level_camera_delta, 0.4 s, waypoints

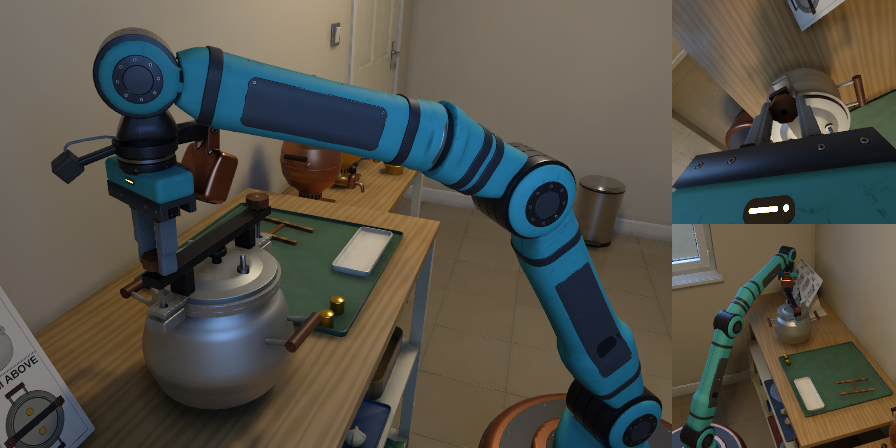R -206 329 599, 0 100 0, -76 0 65, 32. Camera 601, 2 42 91, 100 -4 0

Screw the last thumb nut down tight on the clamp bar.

R501498500500461500515
